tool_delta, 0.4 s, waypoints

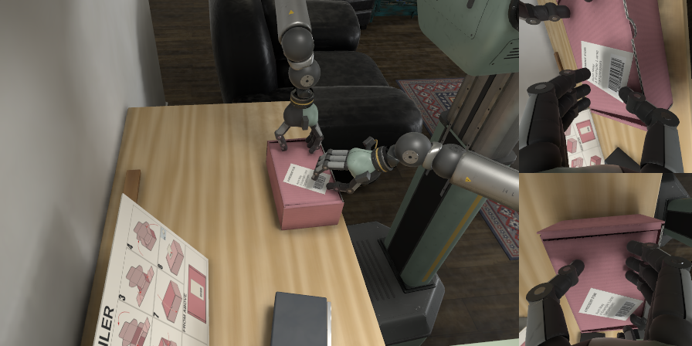R 133 741 839, 3 100 1, 99 -3 15, 56, tips 0 -39 145, 23 36 146, 0 35 147, -23 35 147. L 195 730 698, -70 67 24, 63 74 -24, 38, tips 0 27 144, 23 -28 147, 0 -28 146, -23 -28 147. Base. Camera 852, 2 72 70, 100 -3 0

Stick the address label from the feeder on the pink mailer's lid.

R501499510496500499504t500497501i500500500m500500500r500500500 L499494513501500500507t500507503i500500500m500500500r500500500 B500500500
